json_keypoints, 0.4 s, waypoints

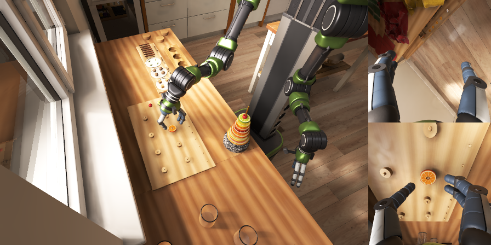R 699 28 901, -1 7 -100, -100 2 1, 59, tips 0 -38 146, 12 37 147, -12 38 147. L 289 477 717, 31 34 -89, -76 -47 -45, 126, tips 0 75 145, 12 -74 147, -12 -74 147. Base. Camera 949 538 1640, -32 -52 -79, -85 53 0
{"right": {"points": [699.5, 19.3, 1021.0, 738.1, 26.7, 900.9, 659.3, 28.5, 901.6], "thumb": [0.0, -38.4, 145.6], "index": [11.5, 37.3, 146.7], "middle": [-11.5, 37.8, 146.5]}, "left": {"points": [251.7, 436.9, 823.7, 233.3, 443.3, 684.6, 344.8, 511.7, 749.6], "thumb": [0.0, 75.2, 145.4], "index": [11.5, -74.1, 146.5], "middle": [-11.5, -74.1, 146.5]}, "base": [0.0, 0.0, 0.000]}

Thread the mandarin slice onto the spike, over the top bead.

{"right": {"points": [702.3, 16.6, 1019.4, 741.6, 24.0, 899.5, 662.3, 26.0, 899.9], "thumb": [0.0, -39.0, 145.4], "index": [11.5, 37.5, 146.7], "middle": [-11.5, 37.5, 146.1]}, "left": {"points": [252.0, 437.0, 823.2, 233.3, 444.1, 684.2, 345.0, 512.1, 749.3]}, "base": [0.0, -0.1, 0.000]}
